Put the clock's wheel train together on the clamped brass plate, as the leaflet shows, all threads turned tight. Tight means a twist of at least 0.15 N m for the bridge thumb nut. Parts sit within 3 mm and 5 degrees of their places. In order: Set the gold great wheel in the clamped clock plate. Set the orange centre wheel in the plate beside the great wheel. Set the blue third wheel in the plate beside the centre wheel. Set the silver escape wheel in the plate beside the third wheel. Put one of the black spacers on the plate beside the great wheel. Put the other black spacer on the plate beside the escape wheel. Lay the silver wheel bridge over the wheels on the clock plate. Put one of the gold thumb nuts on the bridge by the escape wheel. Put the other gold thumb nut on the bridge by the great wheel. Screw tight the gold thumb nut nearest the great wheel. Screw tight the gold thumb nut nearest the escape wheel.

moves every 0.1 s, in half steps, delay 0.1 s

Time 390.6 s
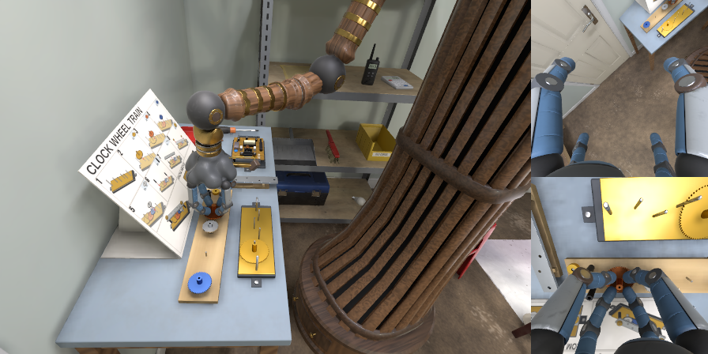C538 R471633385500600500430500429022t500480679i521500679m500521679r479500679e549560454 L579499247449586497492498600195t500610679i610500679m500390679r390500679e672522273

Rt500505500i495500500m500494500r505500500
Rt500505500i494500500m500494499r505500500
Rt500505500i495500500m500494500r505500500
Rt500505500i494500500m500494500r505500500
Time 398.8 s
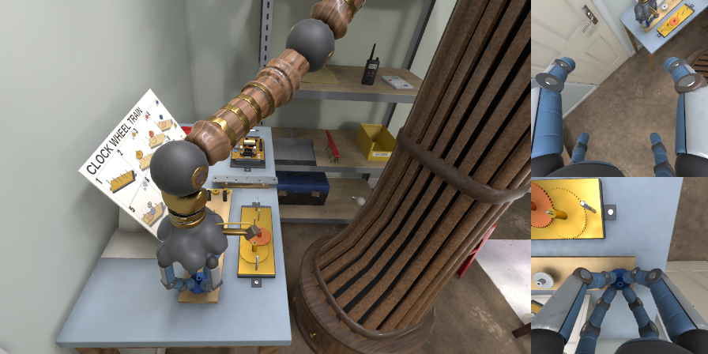C538 R472632329500600501430501429023t500479679i522500679m500522679r478500679e527533413 L579499247449586497492498600195t500610679i610500679m500390679r390500679e672522272

hold
R502500503
hold
Rt500503500i498500500m500498500r503500500
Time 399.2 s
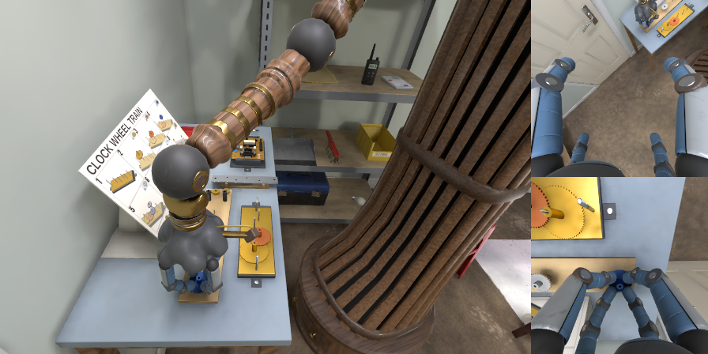C538 R472632329500600500430500429023t500479679i521500679m500522679r478500679e527533413 L579499247449586497492498600195t500610679i610500679m500390679r390500679e672522272

Rt500505500i495500500m500495500r505500500
Rr505500500
R502500503500498500500t500505500i495500500m500495500r505500500
Rt500505500i495500500m500495500r505500500
Rt500505500i495500500m500495500r505500500
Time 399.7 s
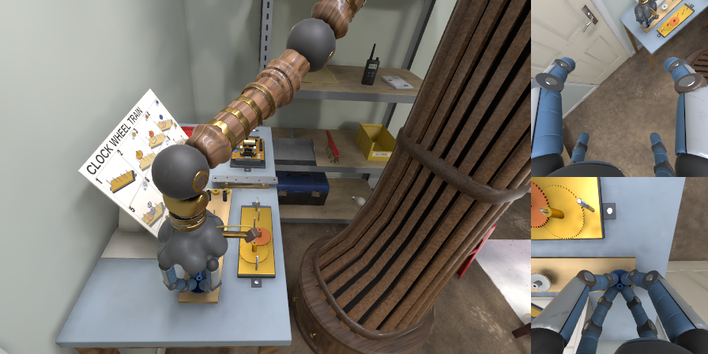C538 R472632329500600500431500428011t500485679i516500679m500516679r484500679e527533413 L579499247449586497492498600195t500610679i610500679m500390679r390500679e672522272

Rt500499500i495500500m500495500r505500500
Rt500503498i496500498m500496498r504500498
R502498503t500507496i491500494m500491494r509500494
R502476503t500511494i486500491m500486491r515500491
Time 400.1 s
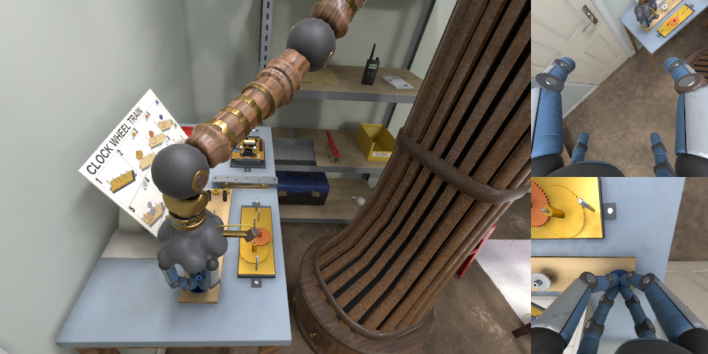C538 R472632329500600500431500428008t500486679i514500680m499514680r486500680e527533413 L579499247449586497492498600195t500610679i610500679m500390679r390500679e672522272

R502446503498498501500t500511494i485500491m501486491r515500491
R508428514497498502500
R517426527495500503500
R524438537492500506500m500486492
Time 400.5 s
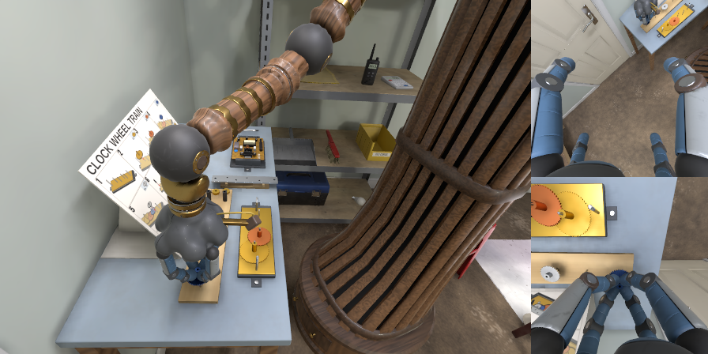C538 R472620331498600498431498427006t500487679i513500679m500513678r487500679e528540423 L579499247449586498492498600195t500610679i610500679m500390679r390500679e672522272

R531464547488500511500r514500492
R537482555485500513500
R543486560485500513500e567562580
R550488575491500509500
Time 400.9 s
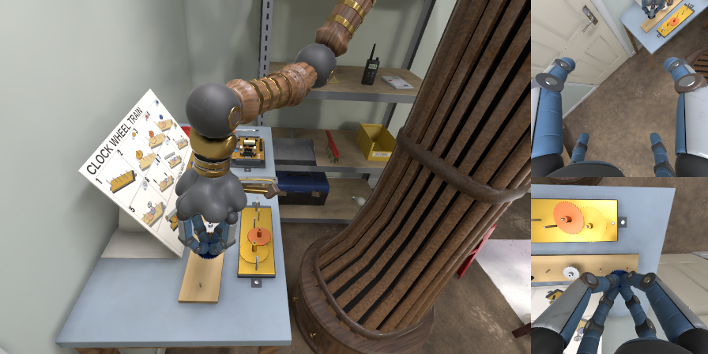C538 R479613341490599488432484428006t500487679i513500679m500513678r487500679e542555441 L579499247449586498492498600195t500610679i610500679m500390679r390500679e672522272

R557496587
R559504590507500495500
R557512584513500491500
R550520575520500483500
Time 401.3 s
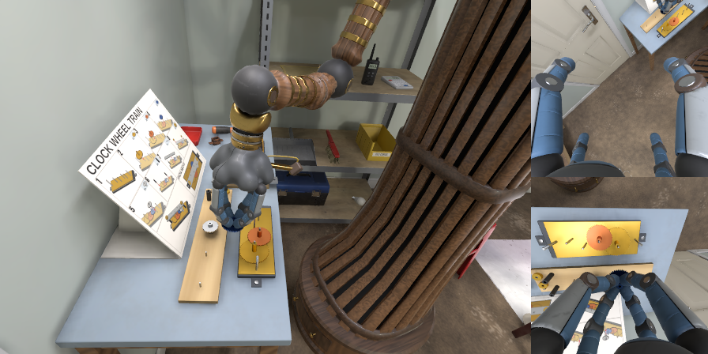C538 R491612359489599488432483428006t500487679i513500679m500513678r487500679e559563452 L579499247449586498492498600195t500610679i610500679m500390679r390500679e672522272

R541524564522500482500
R528528546515500487500
R518526529
R509514513503500498500
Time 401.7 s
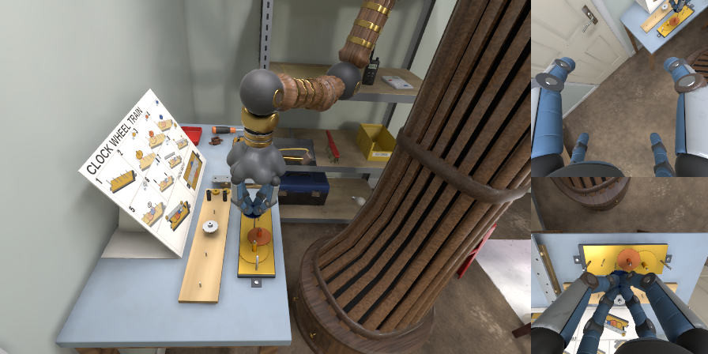C538 R499618371499600499431499427006t500487679i513500679m500513678r487500679e563565454 L579499247449586498492498600195t500610679i610500679m500390679r390500679e672522272

hold
hold
hold
hold
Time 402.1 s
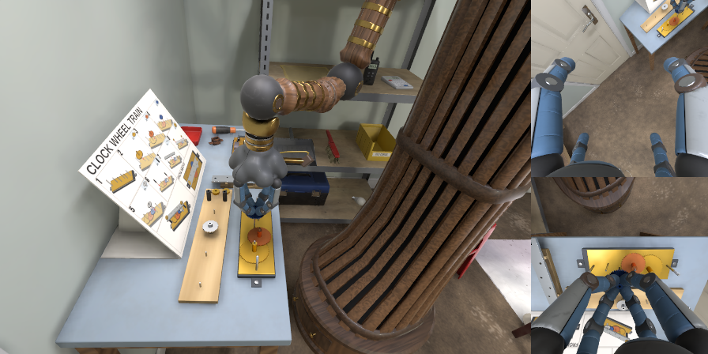C538 R500619371499600500431500427006t500487679i513500679m500513678r487500679e563565454 L579499247449586497492498600195t500610679i610500679m500390679r390500679e672522272

R501500504
R502502506
R502506503
R501510502
R502510503
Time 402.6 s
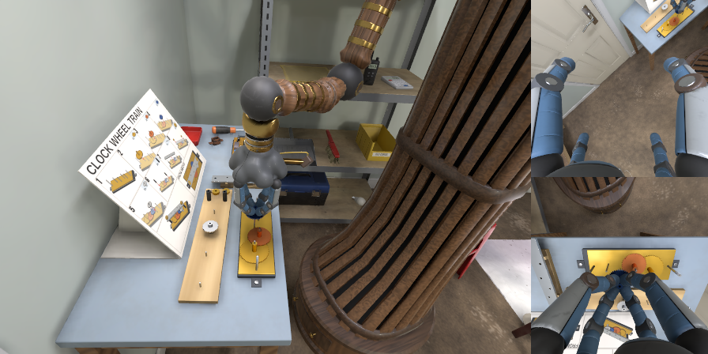C538 R500620372500600500431500427006t500487679i513500679m500513678r487500679e563565454 L579499247449586497492498600195t500610679i610500679m500390679r390500679e672522272

R502508503
R500508503
R500510503
R501510502
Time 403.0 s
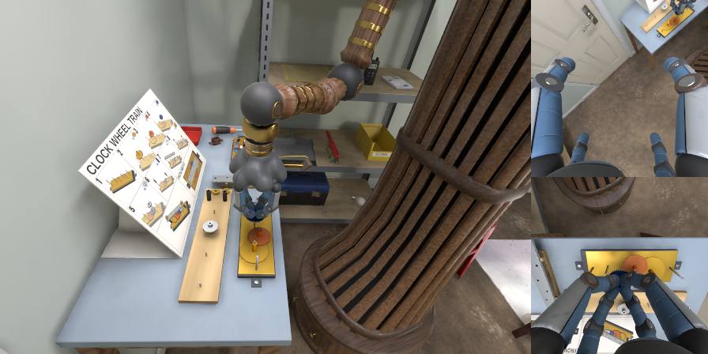C538 R500623372500600500431500427006t500487679i513500679m499513678r487500679e563565454 L579499247449586497492498600195t500610679i610500679m500390679r390500679e672522272

R502510503
R502508503
R501508502
R501510502
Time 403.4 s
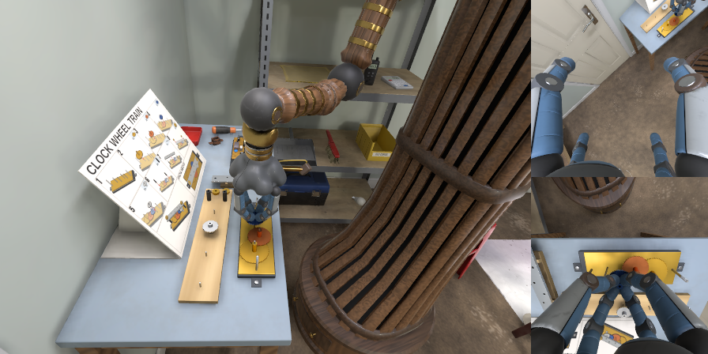C538 R500625372500600500431500427006t500487678i513500679m499514678r487500679e564565454 L579499247449586497492498600195t500610679i610500679m500390679r390500679e672522272

R502510503
R501508504
R501508504
R502510503
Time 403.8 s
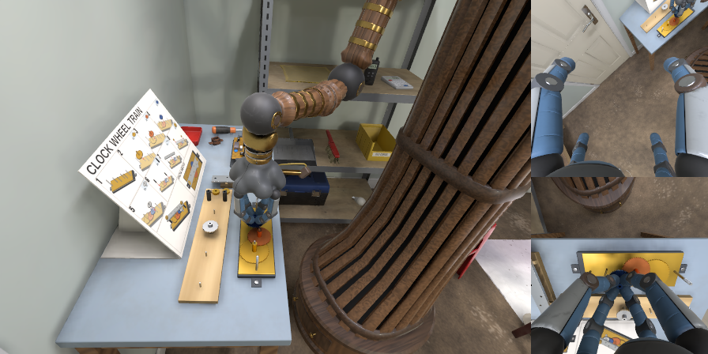C538 R500628372500600500431500427006t500487678i513500679m499514679r487500679e564565454 L579499247449586497492498600195t500610679i610500679m500390679r390500679e672522272

R501510502
R501510502
R502510503
R502508503
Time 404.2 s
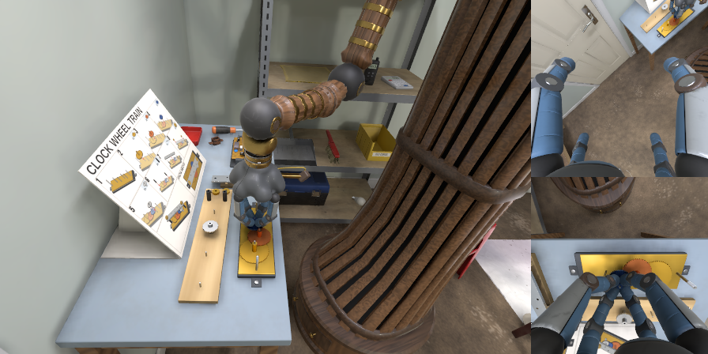C538 R500630372500600500431500427006t500488678i513500679m499514679r487500679e564565454 L579499247449586497492498600195t500610679i610500679m500390679r390500679e672522272

R502506503
hold
Rt500509495i485500491m502486492
hold
R501498502
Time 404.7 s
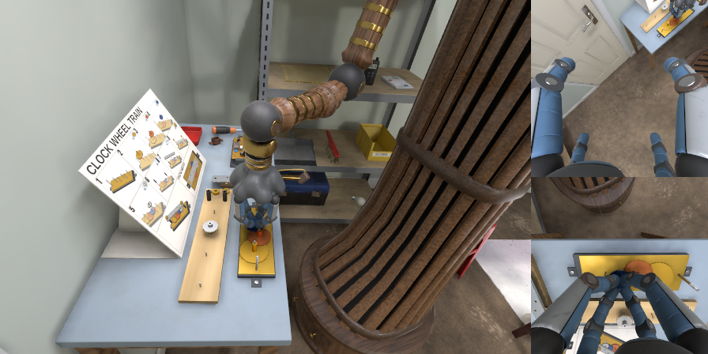C538 R500631372499600500431500427006t500488678i513500679m500514679r487500679e564565454 L579499247449586497492498600195t500610679i610500679m500390679r390500679e672522272

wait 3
Rt500508495i486500491m501486492r513500492
R501500504t500504498i493500496m500493496r506500496
Rt500499500i500500501m500501500r500499500
Ri501500500r499500500
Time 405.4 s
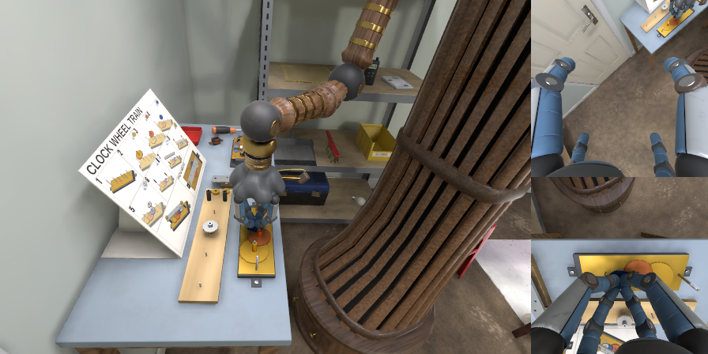C538 R500631372499600500431500427008t500487679i514500679m500515679r486500679e564565454 L579499247449586497492498600195t500610679i610500679m500390679r390500679e672522272

Rt500498500i502500500m500501500r498500500
R501500502t500498500m500502500r498500500
R501498502t500497500i503500500m500503500r497500500
R501494502t500494500i507500500m500507500r494500500
R501486502
R502466503t500496500i504500500m500504500r496500500
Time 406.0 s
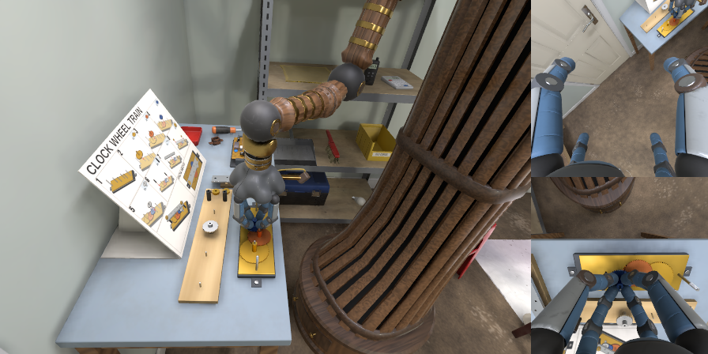C538 R500630372500600500431500427019t500481679i519500679m500520679r481500679e564565454 L579499247449586497492498600195t500610679i610500679m500390679r390500679e672522272

R501446504m500501500
R500438503
R501444502
R501466502
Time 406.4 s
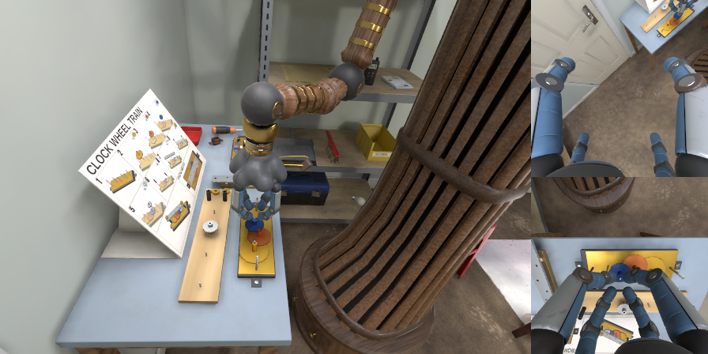C538 R500619372499600500431499427024t500478679i522500679m500522679r479500679e563565454 L579499247449586497492498600195t500610679i610500679m500390679r390500679e672522272

hold
hold
hold
Rt500499500i501500501r499500501
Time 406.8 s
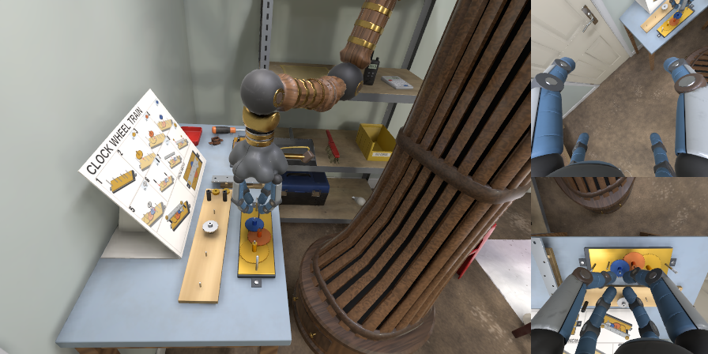C538 R500616372499600500431500427024t500478679i522500679m500522679r479500679e563565454 L579499247449586497492498600195t500610679i610500679m500390679r390500679e672522272

Rt500487505i517500506m500512505r483500506
Rt500461509i554500509m500541509r440500508
Rt500439506i598500493m500563506r410500497
Rt500438498i600500475m500565498r406500479
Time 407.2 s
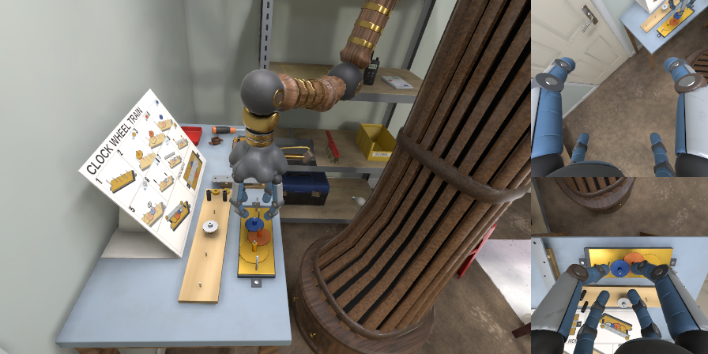C538 R500616372500600500431500427100t500439688i575500688m500559688r424500688e563565454 L579499247449586497492498600195t500610679i610500679m500390679r390500679e672522272

Rt500455493i562500477m500551491r439500477
Rt500472492i526500485
Rt500486495i512500490r484500489
Ri507500494r488500490
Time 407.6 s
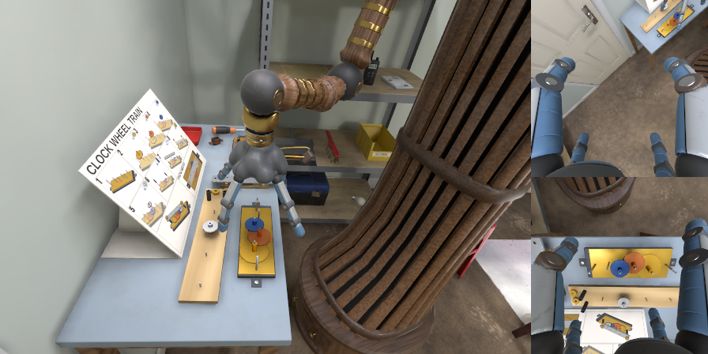C538 R500616372500600500431500427195t500391679i639500664m500608680r363500665e563565454 L579499247449586497492498600195t500610679i610500679m500390679r390500679e672522272

Rt500504500i507500494m500500499
R497498502t500517500m500493500
R493498500500502500500t500514500m500488500
R488500501500506500500t500509500m500489500
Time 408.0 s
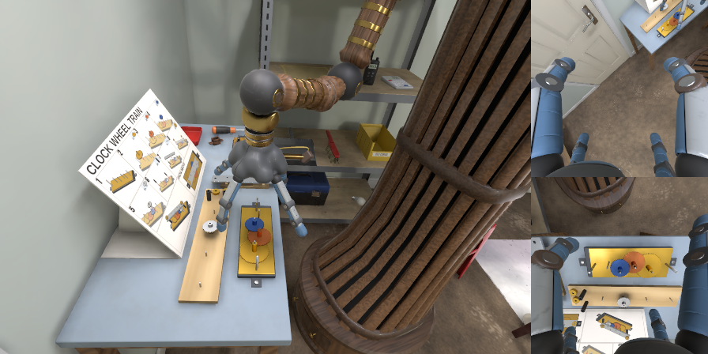C538 R499616372500600500431500428178t500404679i645500658m500602679r354500657e562564453 L579499247449586497492498600195t500610679i610500679m500390679r390500679e672522272

R486500500500506500500t500504500m500489500
R483500500500506500500t500504500m500489500
R483500500500506500500t500504499m500489499
R484502502500506500500t500506500m500489500
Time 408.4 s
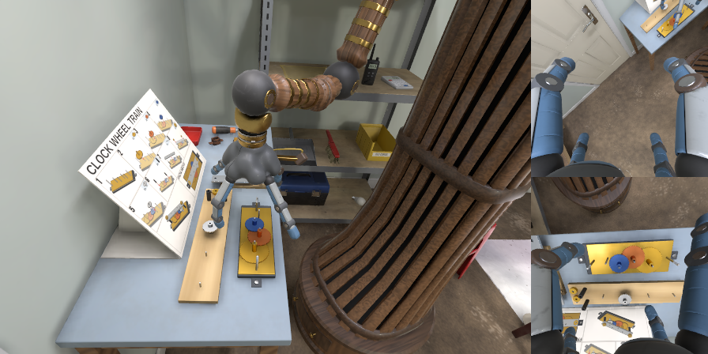C538 R495617371500600501427500431158t500409679i646500658m500587679r354500657e558563453 L579499247449586497492498600195t500610679i610500679m500390679r390500679e672522272

R484502502500508500500t500507500m500489500
R483500500498508501500t500508500m500488500
R483500500498506501500t500508500m500488500
R486502500500506500500t500508500m500488500
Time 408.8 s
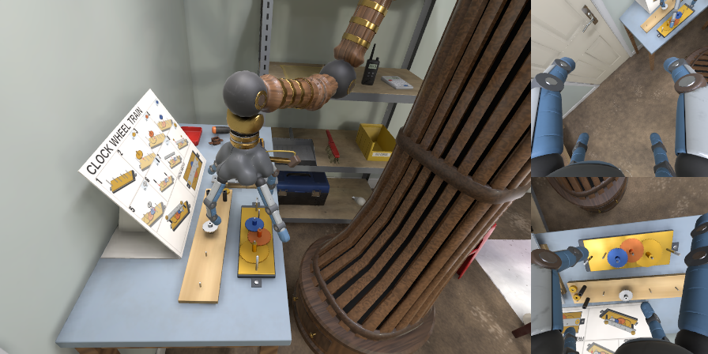C538 R491617371500600500424500435135t500419679i646500658m500573679r354500657e556562452 L579499247449586497492498600195t500610679i610500679m500390679r390500679e672522272

R484502499500506500500t500508500m500488500
R484500499498506501500t500508500m500488500
R486500500498506501500t500508500m500488500
R486502500500506500500t500510500m500488500
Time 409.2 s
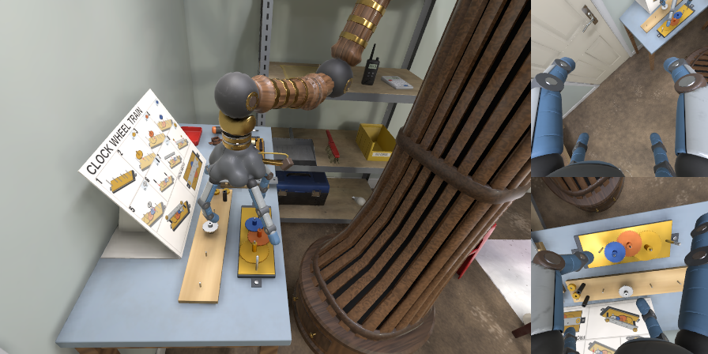C538 R488618370500600500421500439110t500429679i646500658m500559679r354500657e553561451 L579499247449586497492498600195t500610679i610500679m500390679r390500679e672522272

R483502500500506500500t500512500m500488500
R483502500500508500500t500512500m500488496
R483502500500508500500t500512500m500488491
R483502500498506501500t500513500m500490490
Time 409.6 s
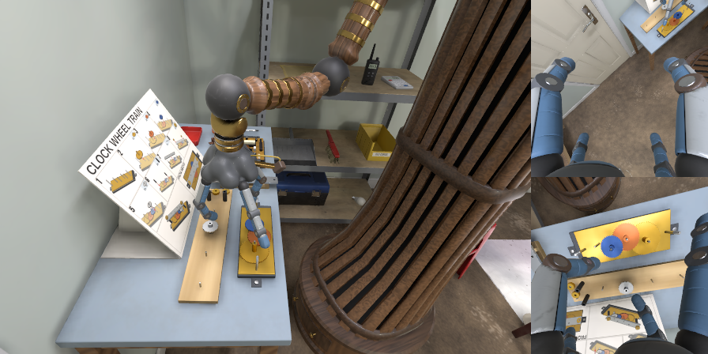C538 R484619369500600501417500444079t500444679i646500658m500543675r354500657e550560449 L579499247449586497492498600195t500610679i610500679m500390679r390500679e672522272

R484502502498506501500t500513496m500489488
R484502502500506500500t500513491m500488492
R486502500500506500500t500511488m500489495
R484504499500506500500t500511488m500491498
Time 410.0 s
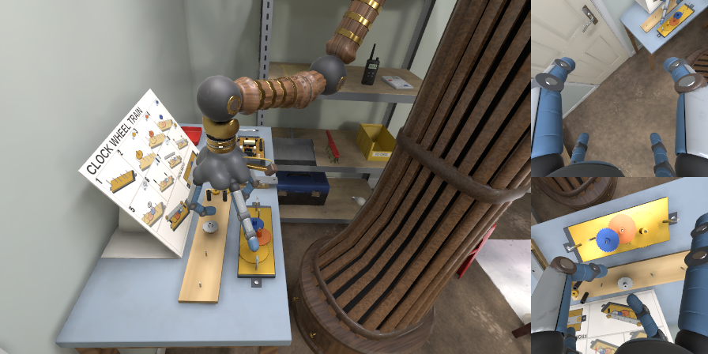C538 R480620369500600501415500448048t500461670i646500658m500529663r354500657e547559448 L579499247449586497492498600195t500610679i610500679m500390679r390500679e672522272

R484504499498506501500t500511493
R484502502498508501500m500495500
R484502502500508500500t500505499
R484502499500506500500t500504499
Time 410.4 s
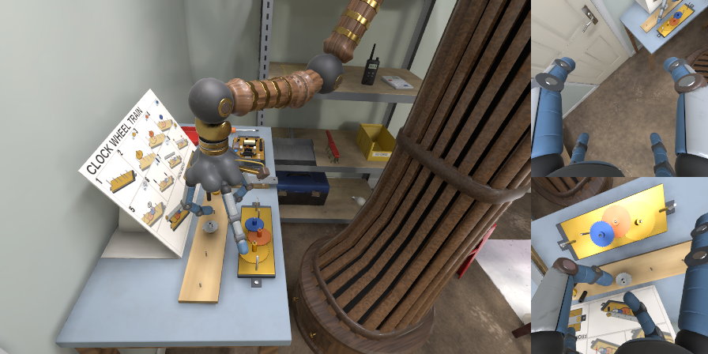C538 R476621369500600501412500453030t500472663i646500658m500523663r354500657e544557447 L579499247449586497492498600195t500610679i610500679m500390679r390500679e672522272

R484504499500506500500t500504500
R486504500498506501500t500505500
R487502502498506501500t500502499i499500500m500497498r501500502
R490500503t500502500i500500499m501500500r500500501
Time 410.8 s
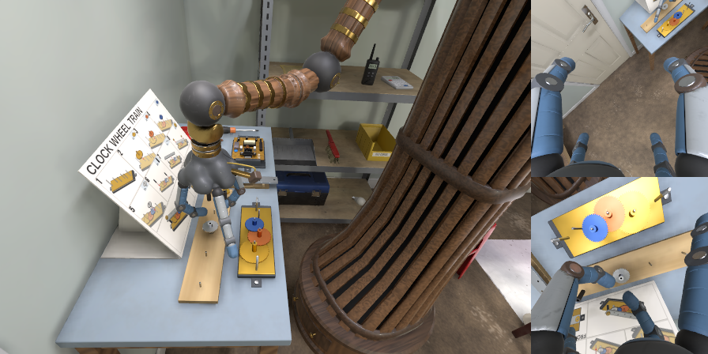C538 R472622368500600500410500457024t500477663i645500658m500521662r354500657e542556446 L579499247449586497492498600195t500610679i610500679m500390679r390500679e672522272

R492500503500502500500i501500499m500501500
R497500502500502500500m500501501
Rr500500499
R501500502r498500498
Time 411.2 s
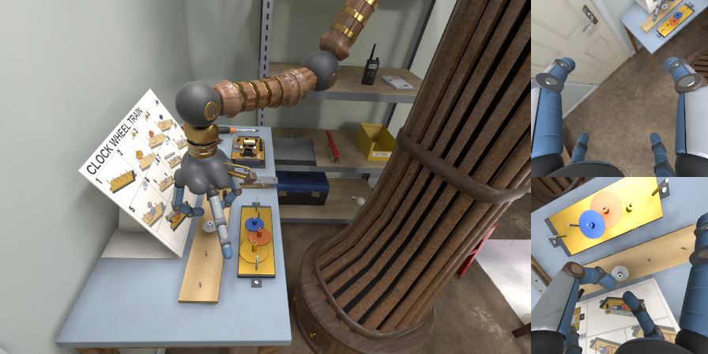C538 R471622368500600500409500458023t500478663i646500657m500522663r356500660e541556446 L579499247449586497492498600195t500610679i610500679m500390679r390500679e672522272

Rr497500497
Rr497500497
R501510502500502500500r496500496
R501526502500506500500
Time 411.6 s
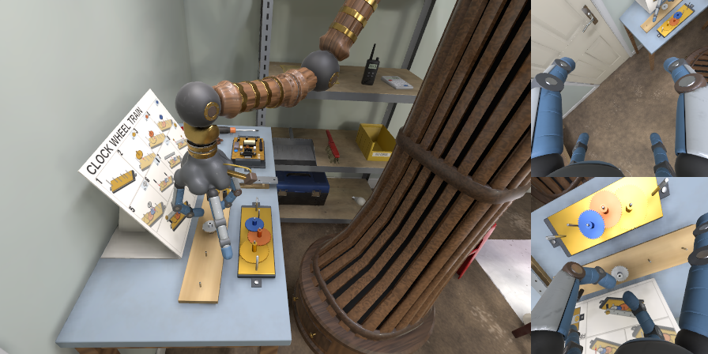C538 R471624368500600500409500459023t500478663i646500657m500522663r358500661e541555445 L579499247449586497492498600195t500610679i610500679m500390679r390500679e672522272

R500540503498506501500
R501548504498506501500
R502542503
R502528503
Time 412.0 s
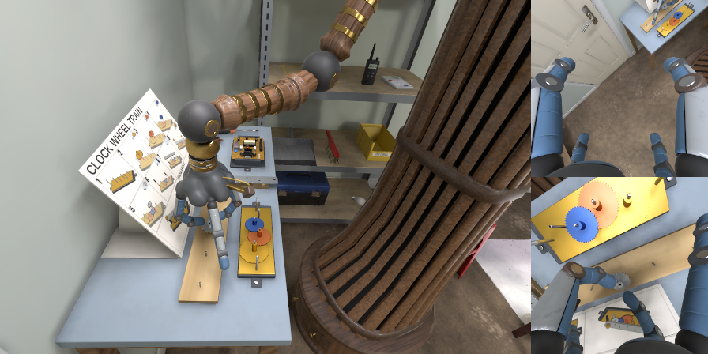C538 R471633368500600500407500463023t500478663i646500657m500522663r357500661e542556445 L579499247449586497492498600195t500610679i610500679m500390679r390500679e672522272

R501512502
hold
hold
hold
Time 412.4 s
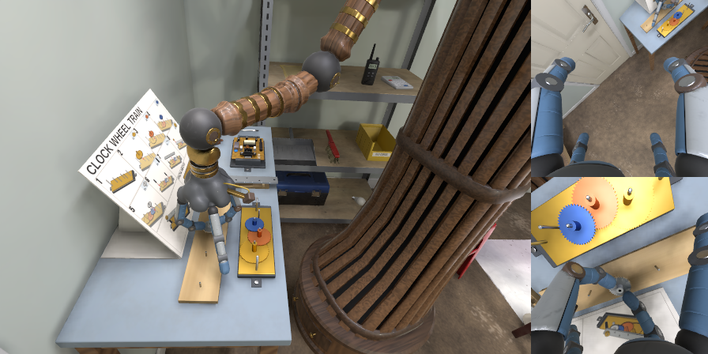C538 R471635368500600500407500463023t500479663i646500657m500521663r357500661e542556445 L579499247449586497492498600195t500610679i610500679m500390679r390500679e672522272

Rt500502500m500498500r497500497
Rt500505500m500495500
Rt500505500
Rt500505500m500495500r496500496
Rt500505500m500495500
R501500502500498500500t500505500m500495500
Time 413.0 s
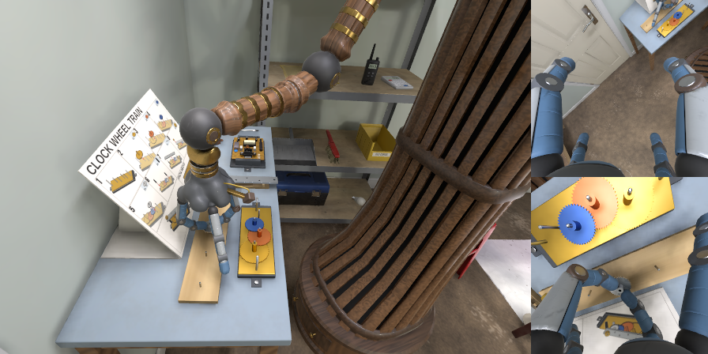C538 R471635368500600500407500463011t500485663i646500657m500516663r359500662e542556445 L579499247449586497492498600195t500610679i610500679m500390679r390500679e672522272

Rt500505500m500495500
R502496503t500501499i499500501m500498498r496500496
R502478503t500503496i495500505m500495495r499500499
R502452503t500504494i493500506m500492492r503500502
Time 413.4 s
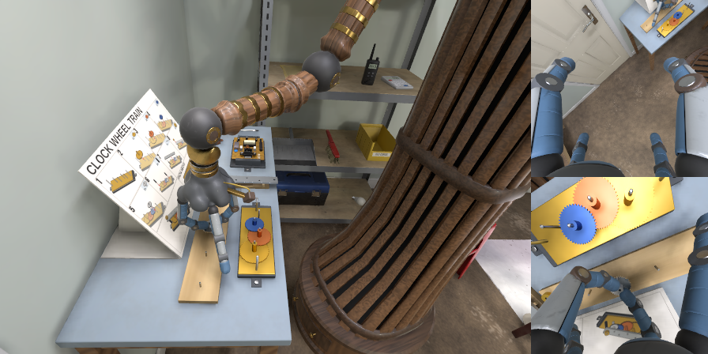C538 R471634368500600500408500462008t500487664i646500658m500514664r359500662e542556445 L579499247449586497492498600195t500610679i610500679m500390679r390500679e672522272

R509430506t500504496i492500507m500493494r506500504
R523422511500498500500t500505497i491500507m500493495r506500504e504504512
R550442519500494500500i493500505m500493496r503500502
R574470528502492499500i494500504
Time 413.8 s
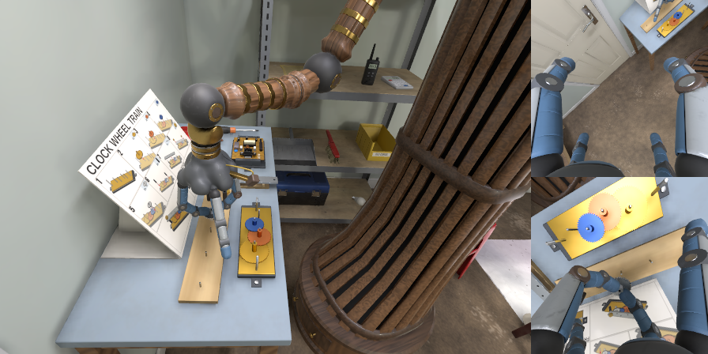C538 R474619369499600499408499461006t500487662i635500667m500513662r372500671e546558449 L579499247449586498492498600195t500610679i610500679m500390679r390500679e672522273

R588490534502492499500i495500503r498500499
R588498534502492499500i495500503
R582506530500490497500i494500503
R570512526500492497500i494500503
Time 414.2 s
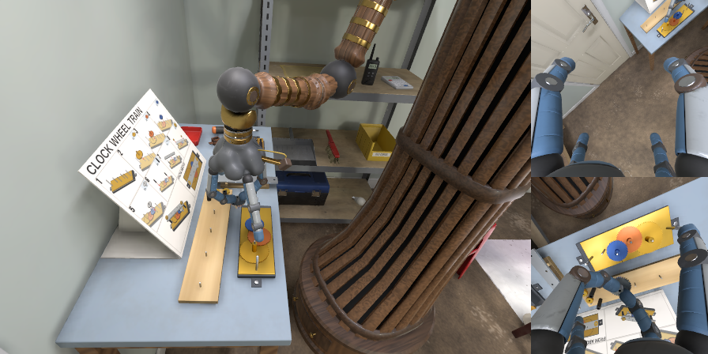C538 R493617376499600500411499455006t500488662i628500671m500513662r372500672e563565454 L579499247449586498492498600195t500610679i610500679m500390679r390500679e672522272

R549520521502496499500i494500503
R531524512i494500503
R513514505502498499500
R504504502i495500502
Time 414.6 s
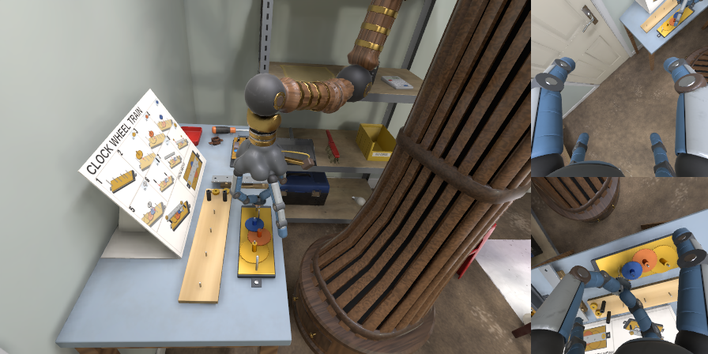C538 R503622379500600500412500452006t500488662i620500675m500513662r371500671e571567456 L579499247449586497492498600195t500610679i610500679m500390679r390500679e672522272

hold
hold
hold
R502500503
R502502503
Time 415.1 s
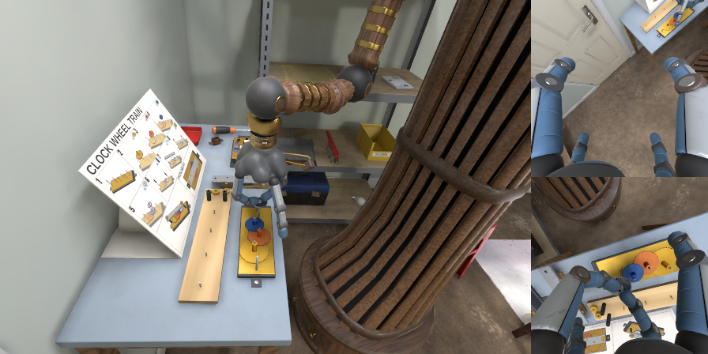C538 R503622379500600500413500451006t500488662i616500677m500513662r371500671e571566456 L579499247449586497492498600195t500610679i610500679m500390679r390500679e672522272

R502506503
R502508503
R502510503
R501510502
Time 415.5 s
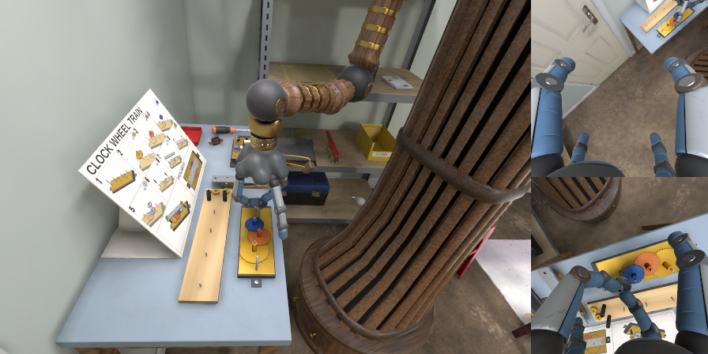C538 R503624379500600500413500452006t500488662i616500677m500513662r371500671e572567456 L579499247449586497492498600195t500610679i610500679m500390679r390500679e672522272

R501510502
R502510503498500501500
R502510503
R502510503
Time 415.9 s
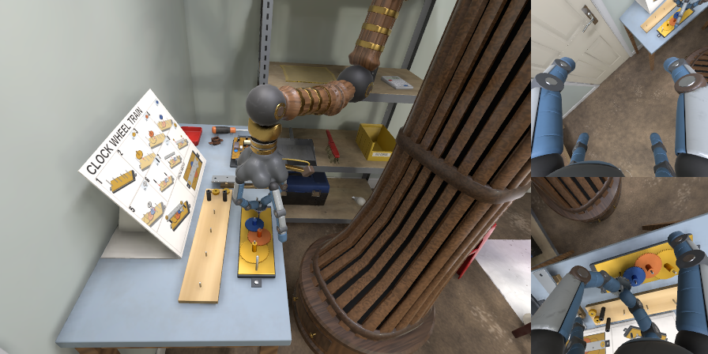C538 R503626379500600500413500452006t500488662i616500677m500513662r371500671e572567457 L579499247449586497492498600195t500610679i610500679m500390679r390500679e672522272

R501510502
R501510502
R502508503
R502508503
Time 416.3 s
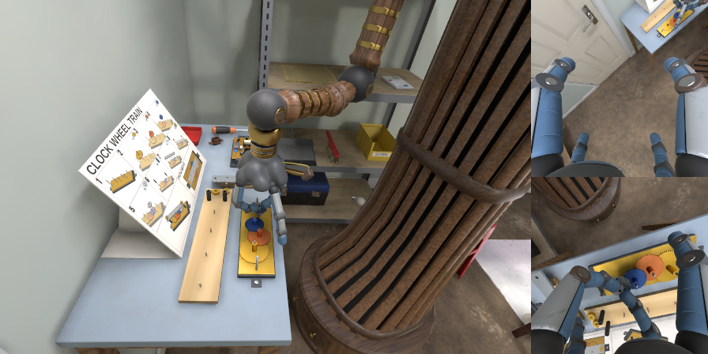C538 R503629379500600500413500452006t500488662i616500677m500514662r371500671e573567457 L579499247449586497492498600195t500610679i610500679m500390679r390500679e672522272

R502510503
R502510503
R502510503
R501510502
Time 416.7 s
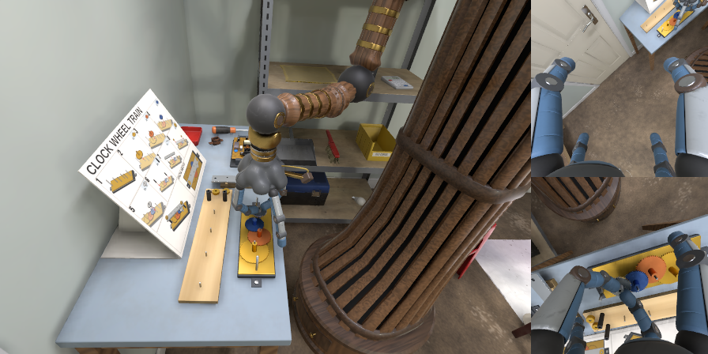C538 R503631379500600500413500452006t500488662i616500677m500514662r371500671e573567457 L579499247449586497492498600195t500610679i610500679m500390679r390500679e672522272

R501510502
R502510503
R502510503
hold
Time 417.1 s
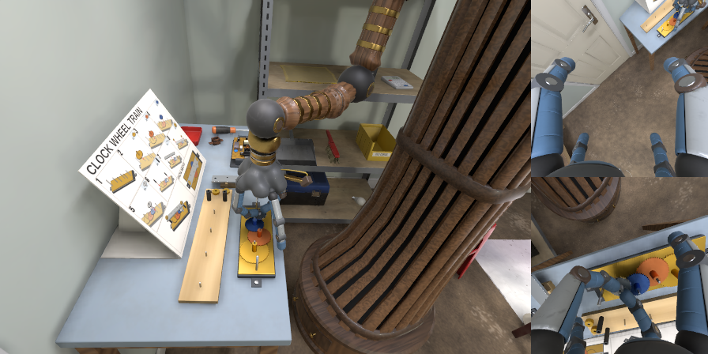C538 R503634379500600500413500452006t500488662i616500677m500514662r371500671e573567457 L579499247449586497492498600195t500610679i610500679m500390679r390500679e672522272

hold
Rt500504497m500494496
Rt500501499m500497498
Rt500499500m500501500
hold
R501498502t500498500m500501500
R501496502t500497500m500502500
R501492502t500495500i502500499m500504500r499500499
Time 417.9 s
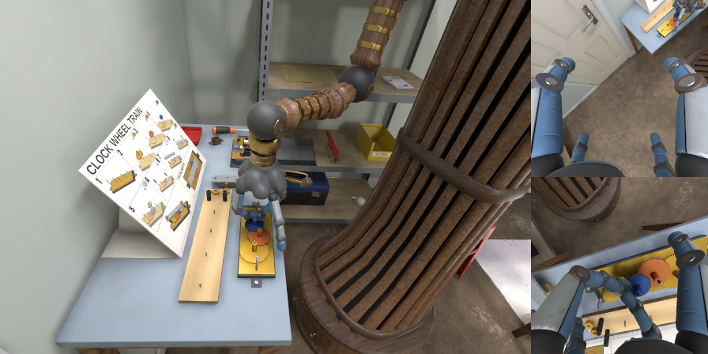C538 R503634379500600500413500452010t500486662i616500677m500516663r371500671e573567457 L579499247449586497492498600195t500610679i610500679m500390679r390500679e672522272

R500484503t500493500i515500492m500507499r492500494
R500462503i520500488m500505500r489500492
R501438502i520500488r490500492
R501426502i516500489r494500495
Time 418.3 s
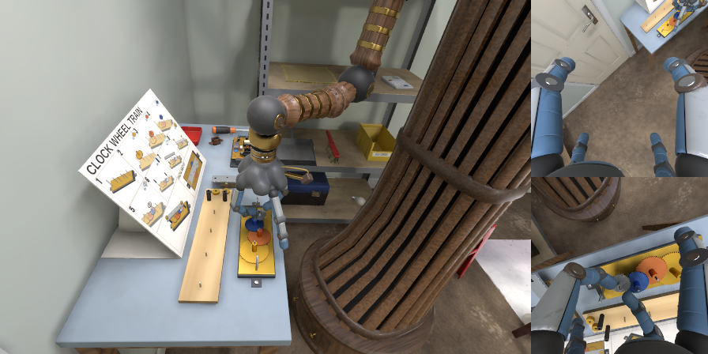C538 R503628379500600500413500452023t500479662i632500668m500522662r365500667e573567457 L579499247449586497492498600195t500610679i610500679m500390679r390500679e672522272

R500432503i510500492r493500494
R500460503r492500493
R502486503i503500497r493500494
Ri505500496
